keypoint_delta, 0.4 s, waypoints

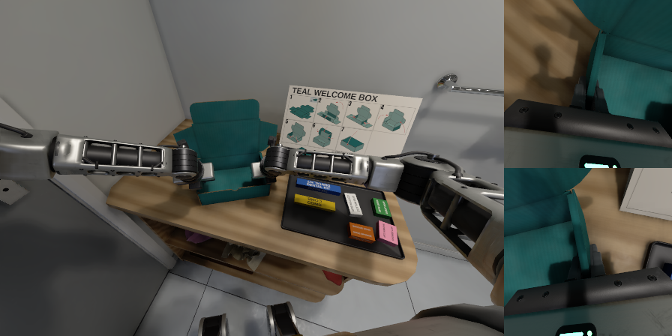R 42 468 422, -10 84 53, 98 0 18, 9. L -179 452 381, -10 86 49, 98 1 19, 9. Base. Head -8 46. Camera 493, 0 72 70, 100 0 0

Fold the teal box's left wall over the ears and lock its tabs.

R500501500510500503492500500 L500519497496497504505498506 B500500500 E499499
